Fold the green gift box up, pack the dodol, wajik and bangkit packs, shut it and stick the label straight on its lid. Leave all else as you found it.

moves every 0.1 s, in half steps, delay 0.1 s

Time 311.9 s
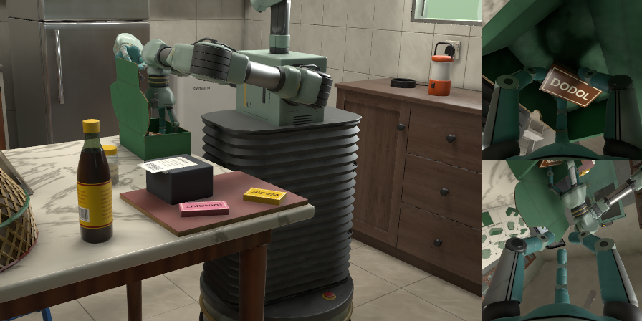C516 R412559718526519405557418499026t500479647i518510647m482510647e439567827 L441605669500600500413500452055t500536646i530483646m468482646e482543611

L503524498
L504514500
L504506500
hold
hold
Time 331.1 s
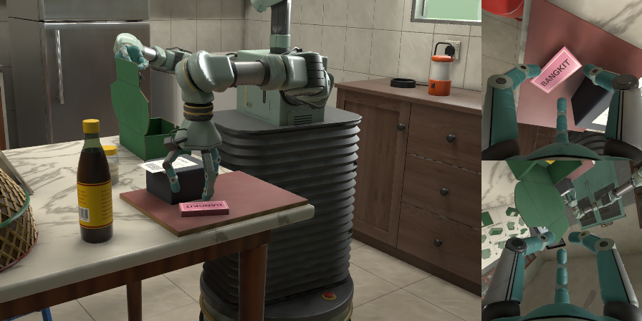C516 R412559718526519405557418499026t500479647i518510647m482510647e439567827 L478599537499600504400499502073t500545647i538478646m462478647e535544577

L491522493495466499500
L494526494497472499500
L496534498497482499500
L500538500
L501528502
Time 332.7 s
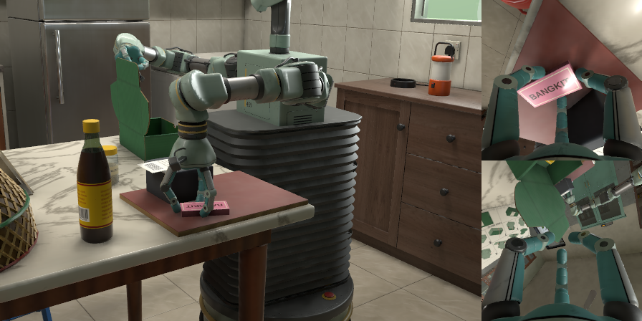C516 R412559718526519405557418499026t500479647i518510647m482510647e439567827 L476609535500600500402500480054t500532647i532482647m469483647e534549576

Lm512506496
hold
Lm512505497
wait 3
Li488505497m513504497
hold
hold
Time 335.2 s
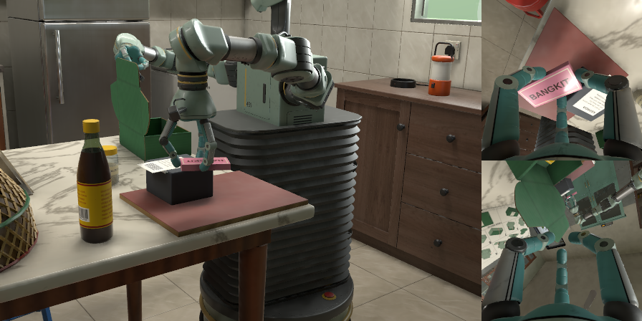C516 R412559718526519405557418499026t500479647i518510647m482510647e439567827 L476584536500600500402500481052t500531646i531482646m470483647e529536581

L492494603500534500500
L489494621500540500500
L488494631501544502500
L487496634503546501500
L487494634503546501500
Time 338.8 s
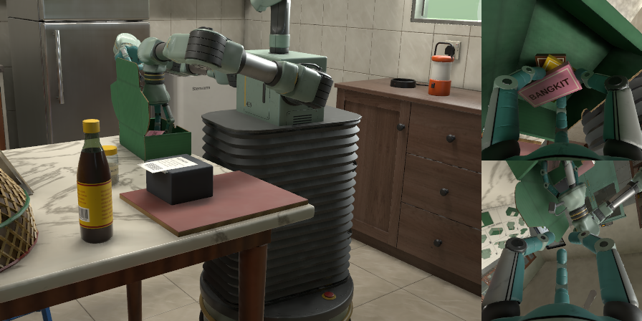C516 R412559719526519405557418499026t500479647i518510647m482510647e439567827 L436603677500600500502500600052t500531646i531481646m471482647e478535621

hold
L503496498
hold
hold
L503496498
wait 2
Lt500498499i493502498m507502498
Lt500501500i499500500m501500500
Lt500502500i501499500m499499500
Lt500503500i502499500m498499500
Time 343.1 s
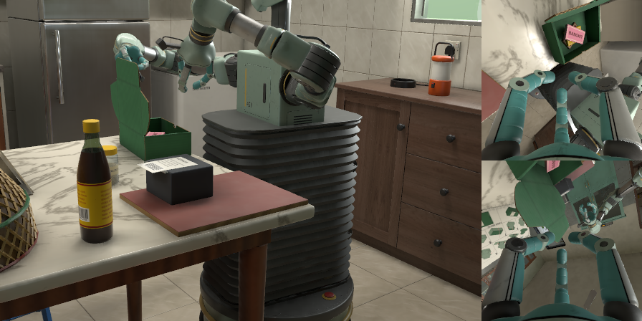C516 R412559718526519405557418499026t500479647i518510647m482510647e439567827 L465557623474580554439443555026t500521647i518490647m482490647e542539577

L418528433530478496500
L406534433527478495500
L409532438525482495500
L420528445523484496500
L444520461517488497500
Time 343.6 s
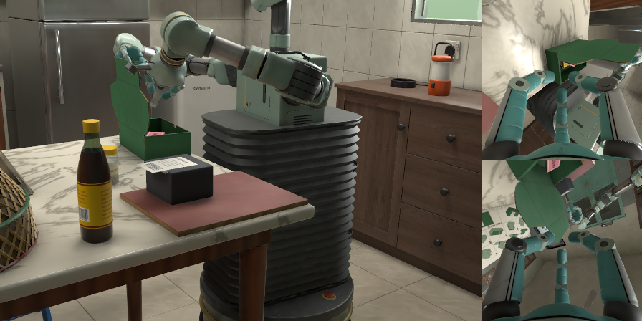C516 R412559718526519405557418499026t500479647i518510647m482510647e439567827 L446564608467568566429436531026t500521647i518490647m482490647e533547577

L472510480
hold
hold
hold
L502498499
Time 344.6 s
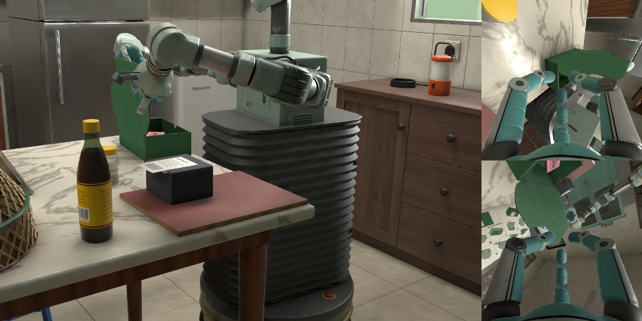C516 R412559719526519405556417498026t500479647i518510647m482510647e439567827 L440566604465564568428435524026t500521647i518490647m482490647e527549578

B477476504
B483482502
hold
hold
hold
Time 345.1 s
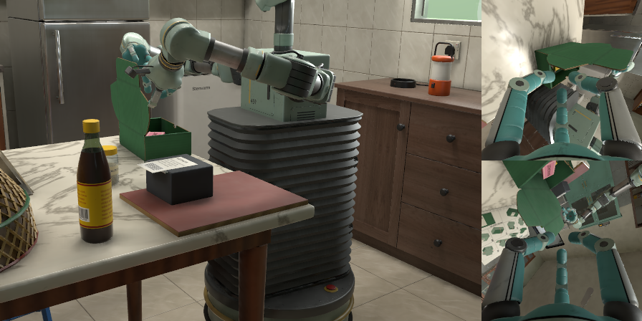C516 R415559731526519405557418499026t500479647i518510647m482510647e441567838 L444565617464565567428435524026t500521647i518490647m482490647e531549590

hold
hold
hold
hold
hold
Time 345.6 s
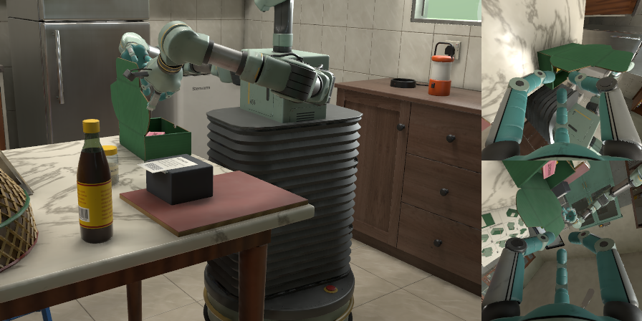C516 R415559729526519405557418499026t500479647i518510647m482510647e441567838 L444566615464564568428435523026t500521647i518490647m482490647e531549589

hold
hold
hold
R492488479
R479480457
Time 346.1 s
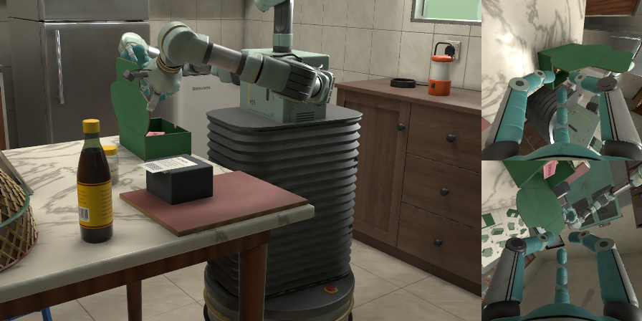C516 R415559729526519405557418499026t500479647i518510647m482510647e441567838 L444566615464564568427435523026t500521647i518490647m482490647e531549589

R466472432501500497500
R459466420
R457464412502502496500
R458462411
R471468408
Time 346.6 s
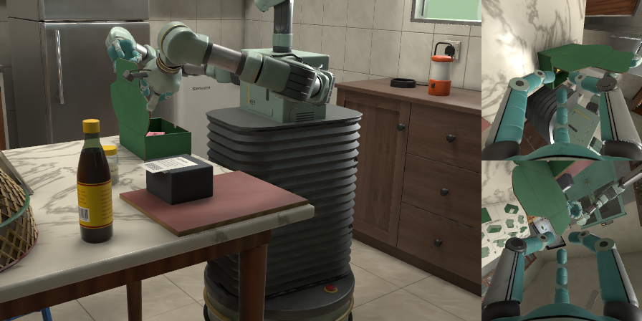C516 R406553713527520406555416498026t500479647i518510647m482510647e429568824 L444566615465564568427435523026t500521647i518490647m482490647e531549589

R486474406
R504484414500502500500
R515490428
R515496459
R510496482
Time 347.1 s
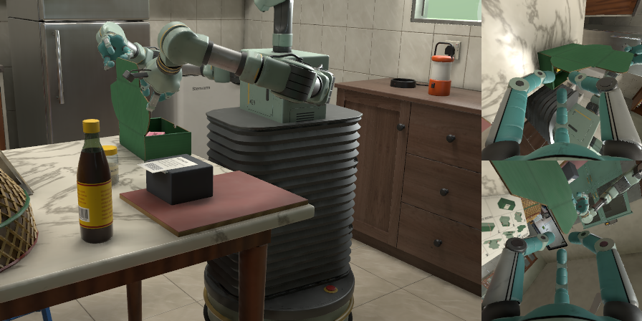C516 R404549693526520406555416497026t500479647i518510647m482510647e419566807 L444566615464564568427435523026t500521647i518490647m482490647e531549589

hold
hold
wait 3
R508502481
R512506462
R516510449
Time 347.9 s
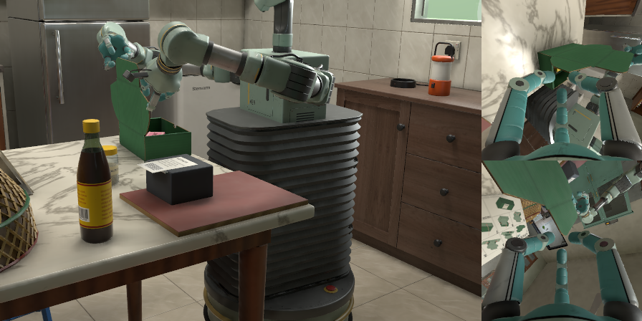C516 R405549692526520405555416497026t500479647i518510647m482510647e419566805 L444566615464564568427435523026t500521647i518490647m482490647e531549589

R515508451
R515508456
R514506461
R511502472
hold
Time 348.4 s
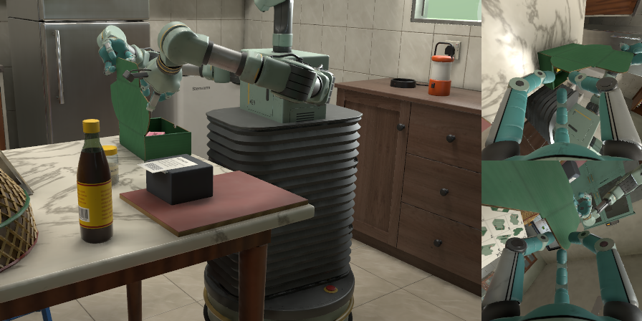C516 R408552681526520406555416497026t500479647i518510647m482510647e416566798 L444566615464564568427435523026t500521647i518490647m482490647e531549589

R503498498500500500500
Rt500504500i496498500m504498500
Rt500505500i496497500m505497500
Rt500505500i496497500
Rt500505500i495497500m505497500
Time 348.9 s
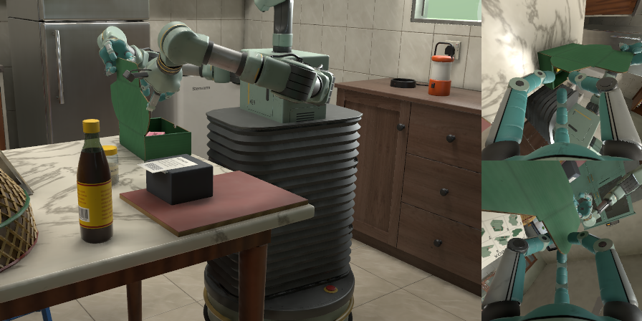C516 R409552679526520406555416497020t500482647i516509647m484509647e415566796 L444566615464564568427435523026t500521647i518490647m482490647e531549589

Rt500505500i495497500m505497500
Rt500505500i495497500m505497500
Rt500505500i495497500m505497500
Rt500505500i499500500m505497500
Rt500506500m506497499
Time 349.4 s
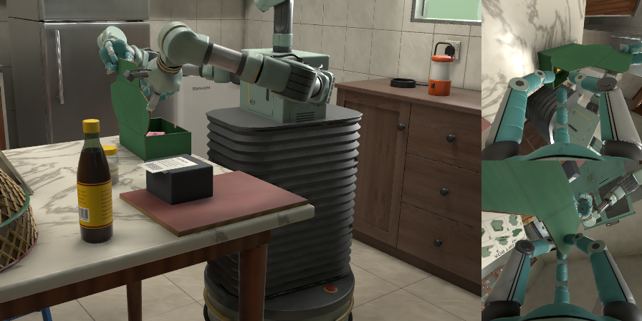C516 R408552679526520406555416497007t500489647i510506647m490505647e415566796 L444566615464564568427435523026t500521647i518490647m482490647e531549589

Rt500506499
Rt500506497i490494495m509496495
Rt500511492i482489489m515491489
Rt500515490i476486484m521488484
Rm520489485
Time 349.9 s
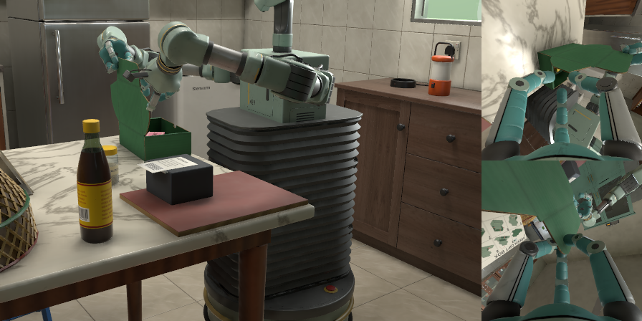C516 R409552679526520406555416497001t500493646i510505647m494503647e415566796 L444566615464564568427435523026t500521647i518490647m482490647e531549589

Ri478488485
R504498502
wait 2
R504498502
R507498503497498511500
R508498505494496522500
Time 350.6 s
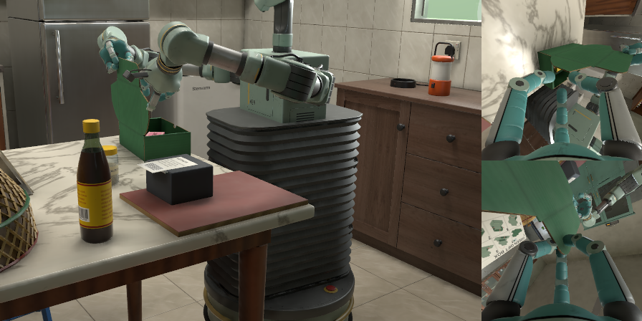C516 R409552679526520406555416498000t500493646i509505647m494503646e416566797 L444566615464564568427435523026t500521647i518490647m482490647e531549589

R510498505490492534500
R510500505489492537500i479487486
R511500507489492539500t500515491
R511502507489492539500
R511502507488492542500i480486486m521491485
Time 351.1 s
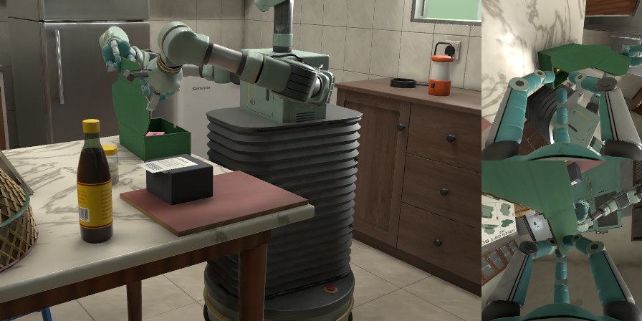C516 R411552680527520406572431506000t500493646i508506647m494502646e416567797 L444566615464564568427435523026t500521647i518490647m482490647e531549589

R513504506488492542500
R513506506490492541500m522492485
R513508506490492541500
R514510508490492541500i481484485m522491485
R514512508490492541500
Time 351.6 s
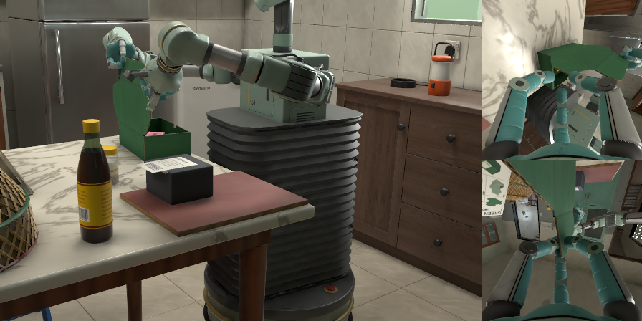C516 R413552682527520406589458516000t500494646i506508646m493501646e416569799 L444566615464564568427435523026t500521647i518490647m482490647e531549589

R514516508490492541500i482482485
R514520508490492541500i483482486m522491485
R516526507490492541500i484481486
R516528507490492541500i486481487m523492485
R513534506490492541500m523491485
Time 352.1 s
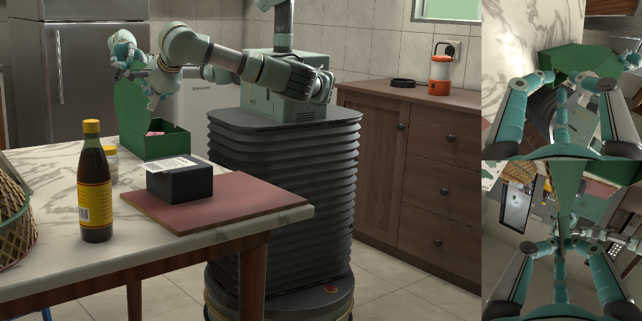C516 R417554683526519406596489525000t500494646i504508646m492500646e417572801 L444566615464564568428435523026t500521647i518490647m482490647e531549589

R513538506490492541500i486480487
R510542505490492541500
R510542505491492540500i485481486m521491486
R507542503491492540500
R503540501490490538500i479486484
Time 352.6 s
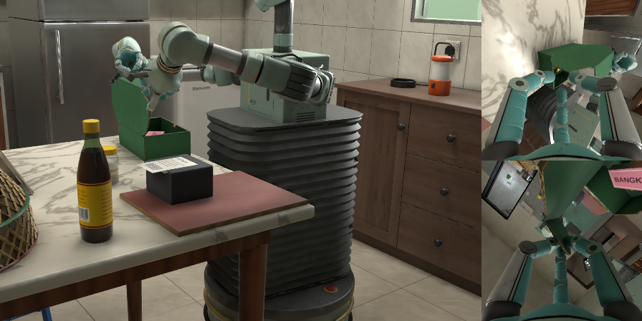C516 R419560685526519405593523530000t500492646i507506647m494501646e419577803 L444566615464564568427435523026t500521647i518490647m482490647e531549589

R499542498490490538500
R495542496492490537500
R491542493493492539500
R488540491494492536500
R487534489494492534500
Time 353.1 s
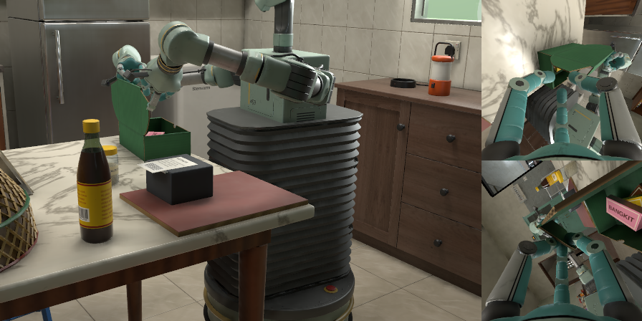C516 R419567685526518405578554532001t500491646i513506649m498502645e420583804 L444566615464564568428435523026t500521647i518490647m482490647e531549589

R487528489498494527500
R495514496502498508500
R505502501508502486500
R514488508514506468500
R517480509516508460500
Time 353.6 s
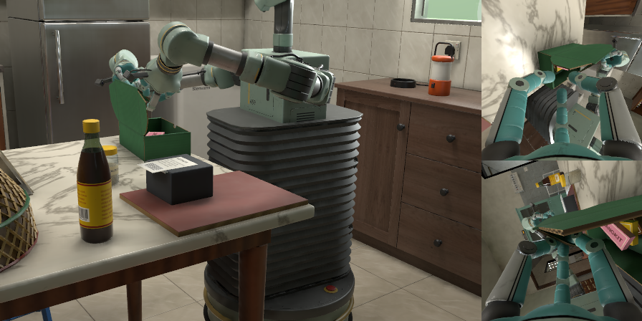C516 R417570683526518405567567531001t500492646i515503649m501502643e420585802 L444566615464564568427435523026t500521647i518490647m482490647e531549589

R515472510515508456500
R513468506514508457500m513490489
R510468505512508462500
R508470502511508468500i474489483m514490489
R504476502507506477500t500508494i481493487m507494493
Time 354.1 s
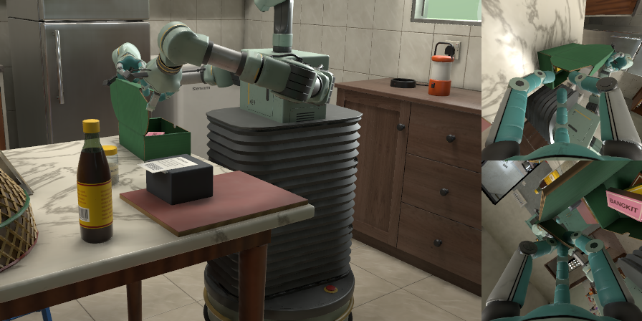C516 R419564685527519406586540532000t500493646i513503649m499503644e419580804 L444566615464564568427435523026t500521647i518490647m482490647e531549589

R503482501503504486500t500496499i495501495m493502500
R500486500502502492500t500487500i505507498m484508502
R500486500503502493500t500487501i507508499m484509503
R500486500503500493500t500489501i509508500m486508503
R500488500501500495500t500495501i505504501m494504502
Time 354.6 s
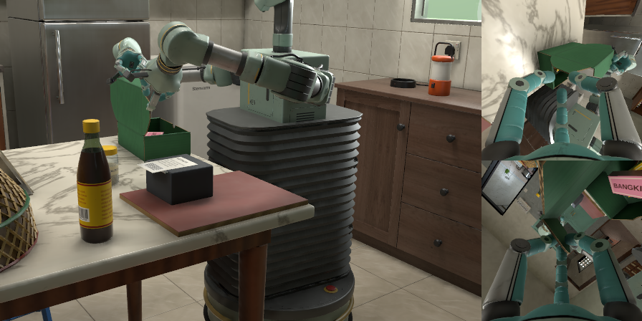C516 R420560685526520406591527531017t500482646i515508646m487507645e419577803 L444566615464564568427435523026t500521647i518490647m482490647e531549589

Rt500499500i502501500m498501500
R501494506
R493490532
R485484560501500502500
R475478583502494511500
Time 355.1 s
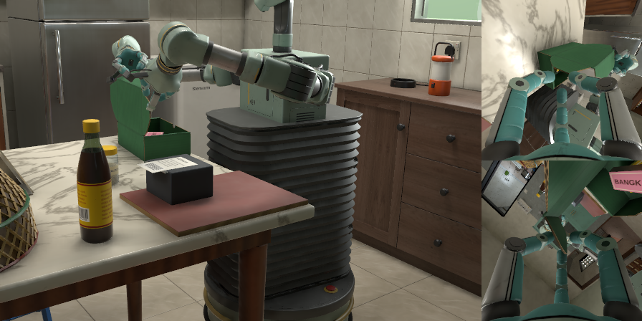C516 R419559686527520406592525531028t500478646i519511646m481511646e419576804 L444566615464564568427435523026t500521647i518490647m482490647e531549589

R470474586505486520500
R470474574506478529500
R473474556506476534500
R477482539507474535500
R477488528507476535500
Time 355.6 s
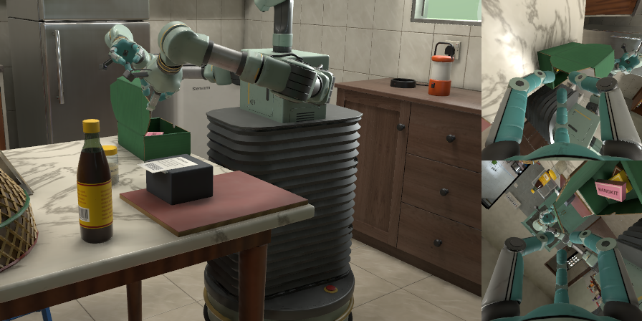C516 R413554703533527410583537541028t500478646i519511646m481511646e422572811 L444566615464564568427435523026t500521647i518490647m482490647e531549589

R475498520507476535500t500503499i496497499m504498499
R472508512507476535500t500501500i499499500m501500500
R469520502507474535500t500503499i496498499m504498499
R468530493507474535500t500499501i501501501m499501501
R467536487507476535500
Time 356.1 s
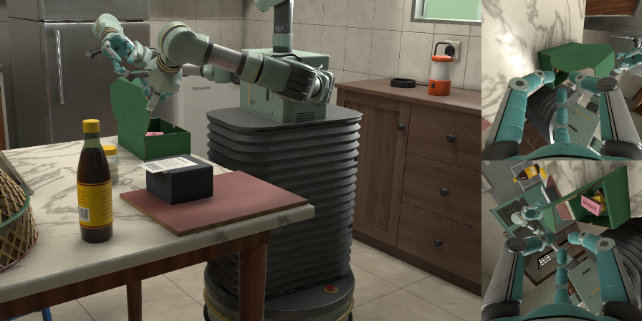C516 R406555708540542419561554558024t500480646i517510646m483510646e418566805 L444566615464564568427435523026t500521647i518490647m482490647e531549589

R466538486507476535500m498501501
R467536487507476535500
R467536487507476535500
R471532490506480534500
R476528491505482527500
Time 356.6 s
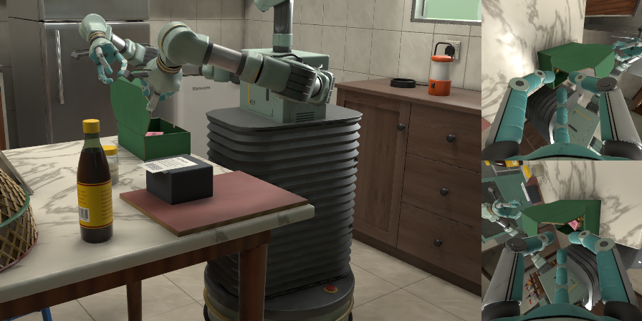C516 R398565705542557429532563570026t500479647i518511647m482511647e415562795 L444566615464564568427435523026t500521647i518490647m482490647e531549589

R487516494503490517500
hold
R500498500501500502500
hold
hold
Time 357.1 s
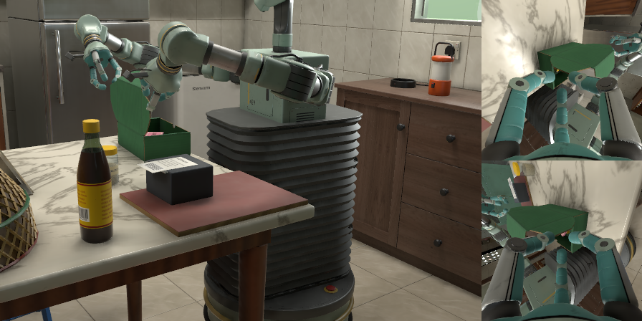C516 R395569704539564434518565574026t500479647i518511647m482511647e414560791 L444566615464564568427435523026t500521647i518490647m482490647e531549589

R508508490498498504500 L497510518499498503500
R514516480497498507500 L492522533498498504500
R519524473497498507500 L488532547497498507500
R519524473496498505500 L486534546497498507500
R518522475 L486532543
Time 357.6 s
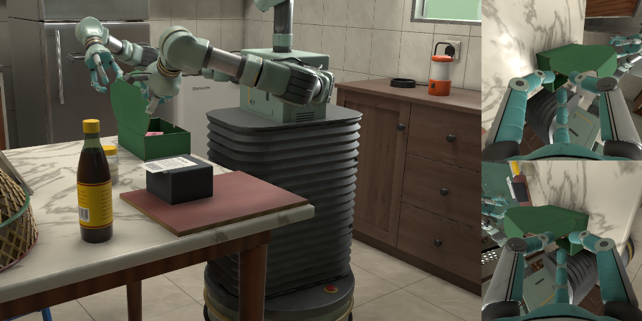C516 R396571701538564434516566573026t500479647i518511647m482511647e414561791 L443569619463564567429434523026t500521647i518490647m482490647e532551589

R516522476 L485530537
R515518479 L486526534
R514518480 L485524530
R511510487 L491516520
hold
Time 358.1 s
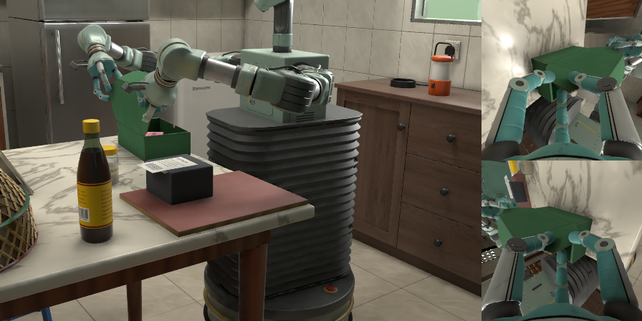C516 R399577695538564433515567573026t500479647i518511647m482511647e414565789 L439576627461564566430433523026t500521647i518490647m482490647e531556588

R504500500
Rt500505500i496498500m504498500 Lt500495500i496502500m504502500
Ri495497500m504497500 Li495503500m505503500
Rt500506500m504497500 L504498502t500495500
Rt500506500i495497500m505497500 Lt500495500i495503500m505503500
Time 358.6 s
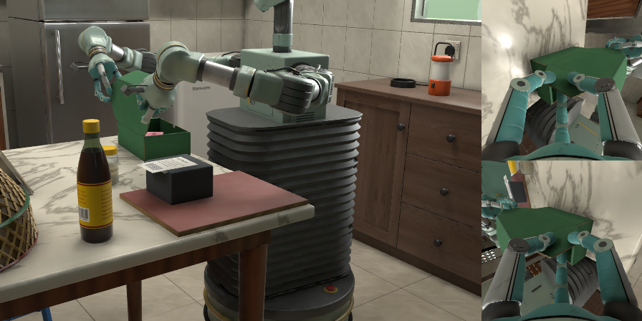C516 R400577694538564433515567573020t500482647i516509647m484509647e414566789 L438578628461564566430433523020t500518647i516491647m484491647e530556588

Rt500505500i495497500m505497500 Lt500495500i495503500m505503500
Rt500506500i495497500m505497500 L501496502t500495500i495503500m505503500
Rt500506500i495497500m505497500 Lt500494500i495503500m505503500
Rt500506500i495497500m505497500 Lt500494500i494503500m505503500
Rt500506499i494497499m501500499 Lt500499499i494503499m501501499
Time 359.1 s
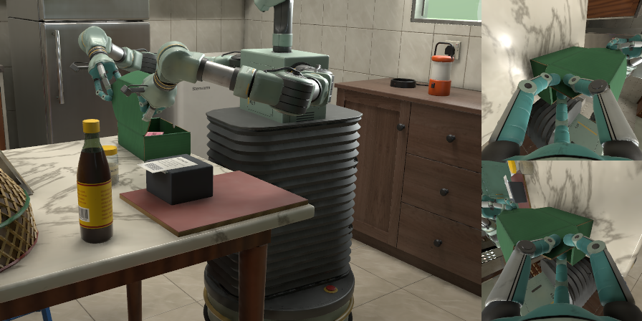C516 R400578694538564433515567573006t500490647i510506647m490506647e414566789 L438578629461564566430433523006t500511647i510495647m490494648e530556588

Rt500507496i492496495m509495495 Lt500496497i494503496m507505495
Rt500512492i485492489m516491489 Lt500490494i487507491m515509490
Rt500516489i480489484m522487484 Lt500484491i481510486m522513485
Rt500513492i484491488m519489487 Li481509486m522513484
Rt500510494i488493491m515491490
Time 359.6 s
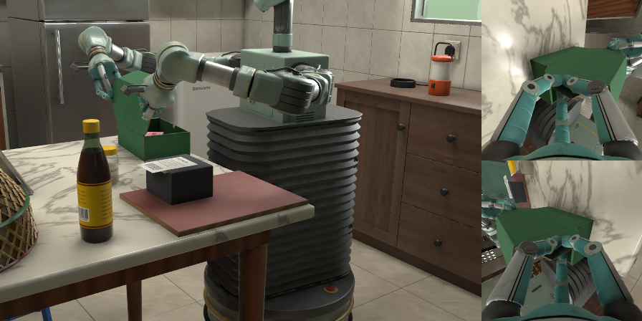C516 R400578694538564433515567573000t500493646i506503646m491505647e413566789 L438578629461564566430433523000t500508646i506498646m492495647e530557588

R502496503i488493492 L504496500
Rm515491491
R504496502 L505496501i482508487
Rt500512493i485493490m517491489
R504498502501504502500t500514492i484491489m519490488 L505498501498498501500
R508498505501514502500t500511494i487494492m515492491 L507498503498486501500
R511500507500528500500 L510500505500472500500
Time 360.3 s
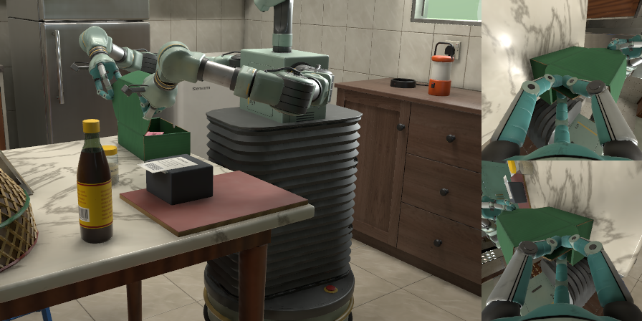C516 R400578694537564433515567573000t500493646i506503645m491505647e414566789 L439578629460564566430433523000t500508646i506498646m492495647e531557588

R514498508500538500500 L514498508500462500500
R516498507500542500500i486493491m516491490 L515498510500458500500
R516500507500542500500 L513500511500456500500
R517500506497542499500i487494491m515491491 L513500511500456500500i481506488m520513486
R517500506497544499500m514491491 L513500513502456499500
